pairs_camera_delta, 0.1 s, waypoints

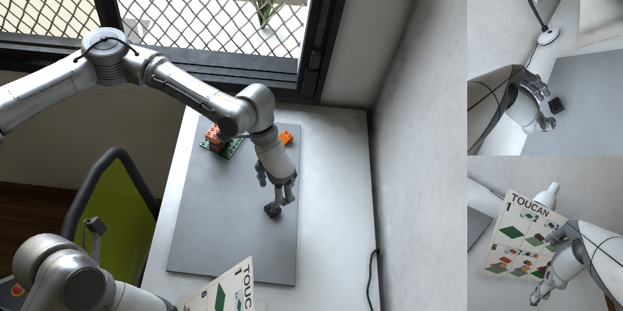R -125 277 703, -1 58 81, 94 27 -18, 104, tips 9 -10 133, 25 112 135, 7 113 135, -11 113 131. L 89 88 1055, -2 58 81, -59 -66 46, 44, tips 14 -20 134, 26 -80 135, 7 -81 135, -11 -44 71. Base. Camera 1764, 1 -58 -81

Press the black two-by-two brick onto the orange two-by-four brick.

R: position x=+0 y=+0 z=+0 rotation rx=+0.1 ry=+0.0 rz=-0.1 | L: position x=+11 y=+24 z=+5 rotation rx=+0.5 ry=+1.7 rz=+1.1 grip=+1 thumb thumb_x=+0 thumb_y=+1 thumb_z=+0 middle middle_x=+0 middle_y=+0 middle_z=+0 ring ring_x=+0 ring_y=+0 ring_z=+0 | base forward=+1 left=+0 turn_left=+0.0
